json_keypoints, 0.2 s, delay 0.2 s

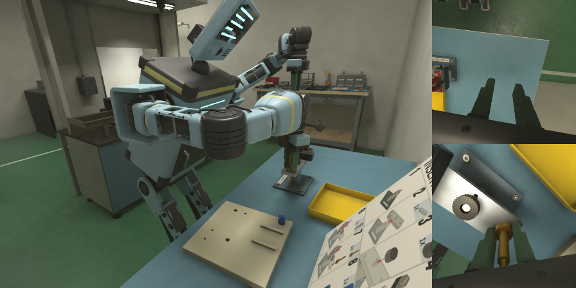R 468 -15 98, 0 0 -100, 73 -68 -1, 25. L 388 319 315, 0 1 -100, 18 98 1, 28. Base. Camera 625 -714 434, -51 79 -34, 85 53 -4
{"right": {"points": [468.7, -15.5, 217.6, 451.8, 0.1, 97.7, 484.6, -30.4, 97.4]}, "left": {"points": [388.7, 318.2, 434.8, 392.8, 342.8, 314.9, 383.9, 295.3, 314.6]}, "base": [0.0, 0.0, 0.000]}

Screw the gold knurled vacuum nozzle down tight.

{"right": {"points": [470.3, -14.5, 218.6, 472.0, 4.8, 98.5, 467.2, -34.1, 98.6]}, "left": {"points": [389.2, 318.7, 434.5, 393.3, 343.3, 314.6, 384.4, 295.8, 314.3]}, "base": [-0.1, -0.2, 0.000]}
